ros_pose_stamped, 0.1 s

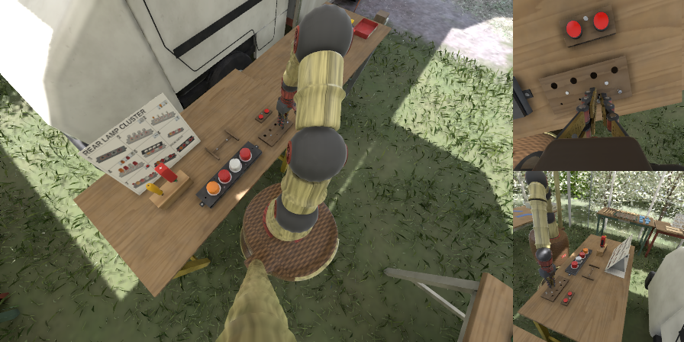R 448 -354 62, 0 0 -100, 2 -100 0, 8. Base. Camera 24 150 897, 31 -23 -92, -60 -80 0
pose: {position: {x: 0.4478, y: -0.3539, z: 0.0616}, orientation: {x: -1.000, y: -0.011, z: 0.000, w: 0.001}}
gripper: {position: 0.0075}
base: {forward: 0.0000, left: 0.0000, turn_left: 0.000}

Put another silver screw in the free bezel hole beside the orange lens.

pose: {position: {x: 0.4424, y: -0.3328, z: 0.1004}, orientation: {x: -1.000, y: 0.002, z: 0.000, w: 0.001}}
gripper: {position: 0.0000}
base: {forward: 0.0000, left: -0.0001, turn_left: 0.000}
